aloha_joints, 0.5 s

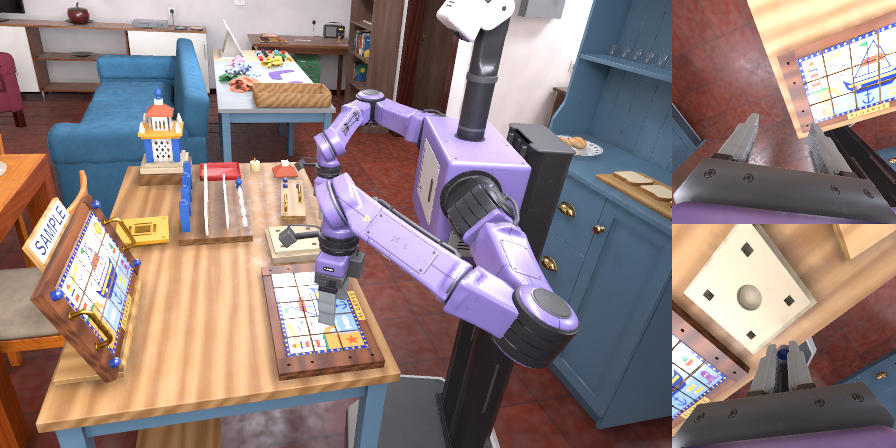R joints 95 57 81 132 -59 -103 -59, 370 -164 104, 0 -1 -100, -26 -97 1, 16. L joints 129 98 66 134 -35 -132 -110, 340 363 192, 0 0 -100, -27 -96 0, 67. Torso joints 717. Base. Camera 358 1055 733, -2 -88 -48, -100 -2 6
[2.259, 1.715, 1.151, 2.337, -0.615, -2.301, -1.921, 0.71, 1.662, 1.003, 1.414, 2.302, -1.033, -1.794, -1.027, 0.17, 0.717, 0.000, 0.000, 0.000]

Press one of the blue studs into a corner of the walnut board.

[2.258, 1.717, 1.147, 2.340, -0.623, -2.294, -1.924, 0.71, 1.598, 0.515, 1.393, 2.181, -1.127, -1.707, -0.693, 0.00, 0.719, 0.000, 0.000, 0.000]
